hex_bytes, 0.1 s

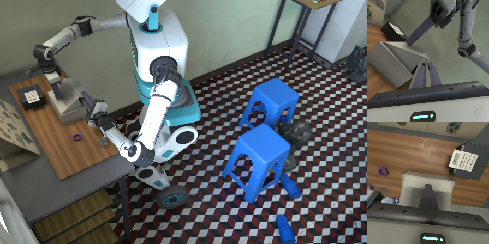R -519 1097 1160, 4 100 3, -58 0 81, 0. L -397 1088 1167, -59 0 81, 39 -88 28, 13. Base. Camera 1923, 6 73 69, 100 -8 0

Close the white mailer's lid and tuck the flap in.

800800800800800800FEF7F98217EA8037F472BE70800800800
